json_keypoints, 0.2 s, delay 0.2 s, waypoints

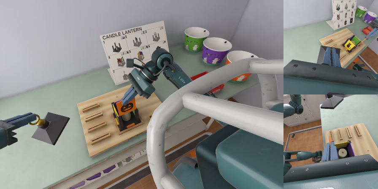R 440 42 1010, 0 75 -66, 100 0 1, 2. L 473 339 1065, 59 -59 -55, -70 -71 0, 5. Camera 97 124 1428, 61 -28 -74, -45 -89 -3
{"right": {"points": [439.6, -48.4, 1088.7, 428.9, 41.7, 1009.5, 450.9, 41.8, 1009.6]}, "left": {"points": [401.8, 409.3, 1131.8, 464.1, 330.2, 1065.3, 481.7, 348.0, 1065.3]}}

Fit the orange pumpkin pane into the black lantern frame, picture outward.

{"right": {"points": [440.0, -48.8, 1072.3, 430.8, 41.5, 993.2, 450.8, 41.5, 993.4]}, "left": {"points": [401.6, 409.1, 1132.3, 466.3, 332.3, 1065.8, 480.3, 346.6, 1065.9]}}
